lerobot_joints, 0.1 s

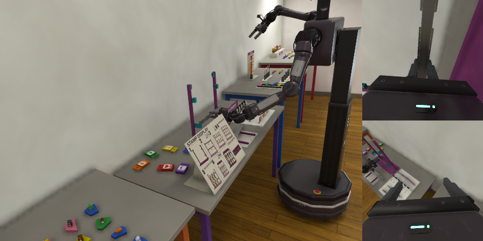R joints 116 60 -94 90 -59 23 83, 628 -222 582, 51 54 -66, 75 -66 4, 110. L joints 1 25 13 52 -8 33 -70, 578 528 146, 99 12 0, 0 0 -100, 21. Torso joints 847. Base. Camera -366 1824 800, 64 -66 -39, -75 -65 -11
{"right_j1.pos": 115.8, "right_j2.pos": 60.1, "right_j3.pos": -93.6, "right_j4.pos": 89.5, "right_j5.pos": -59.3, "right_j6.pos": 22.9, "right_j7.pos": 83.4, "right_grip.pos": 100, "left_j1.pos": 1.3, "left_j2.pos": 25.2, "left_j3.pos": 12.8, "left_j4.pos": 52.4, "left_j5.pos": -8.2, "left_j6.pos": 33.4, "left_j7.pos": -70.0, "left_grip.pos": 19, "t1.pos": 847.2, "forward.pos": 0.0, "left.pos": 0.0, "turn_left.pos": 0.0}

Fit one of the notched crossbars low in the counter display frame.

{"right_j1.pos": 115.8, "right_j2.pos": 60.1, "right_j3.pos": -93.6, "right_j4.pos": 89.5, "right_j5.pos": -59.3, "right_j6.pos": 22.9, "right_j7.pos": 83.4, "right_grip.pos": 100, "left_j1.pos": 2.2, "left_j2.pos": 25.2, "left_j3.pos": 12.4, "left_j4.pos": 50.6, "left_j5.pos": -8.0, "left_j6.pos": 34.5, "left_j7.pos": -70.3, "left_grip.pos": 0, "t1.pos": 847.3, "forward.pos": 0.1, "left.pos": 0.0, "turn_left.pos": 0.0}
